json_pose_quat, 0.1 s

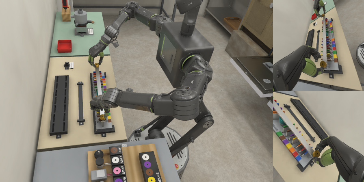R 442 -254 106, 1 -1 -100, 96 27 1, 21, tips 15 27 124, 24 63 126, 6 63 126, -10 43 56, -22 42 51. L 476 171 126, 0 0 -100, -34 94 0, 35, tips 15 -22 124, 24 -71 125, 6 -72 125, -9 -40 66, -21 -39 60. Base. Camera 594 897 947, -27 -69 -67, -96 28 9
{"right": {"position": [0.442, -0.254, 0.106], "rotation": [0.007, 0.605, 0.796, -0.001], "gripper": 0.021, "thumb": [0.015, 0.027, 0.124], "index": [0.024, 0.063, 0.126], "middle": [0.006, 0.063, 0.126], "ring": [-0.010, 0.043, 0.056], "little": [-0.022, 0.042, 0.051]}, "left": {"position": [0.476, 0.171, 0.126], "rotation": [0.001, -0.174, 0.985, -0.002], "gripper": 0.035, "thumb": [0.015, -0.022, 0.124], "index": [0.024, -0.071, 0.125], "middle": [0.006, -0.072, 0.125], "ring": [-0.009, -0.040, 0.066], "little": [-0.021, -0.039, 0.060]}, "base": [0.000, 0.000, 0.000]}

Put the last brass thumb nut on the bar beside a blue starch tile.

{"right": {"position": [0.442, -0.254, 0.103], "gripper": 0.006, "thumb": [0.016, 0.039, 0.121], "index": [0.023, 0.058, 0.124], "middle": [0.006, 0.057, 0.124], "ring": [-0.010, 0.043, 0.055], "little": [-0.021, 0.041, 0.052]}, "left": {"gripper": 0.034, "index": [0.024, -0.072, 0.125]}}
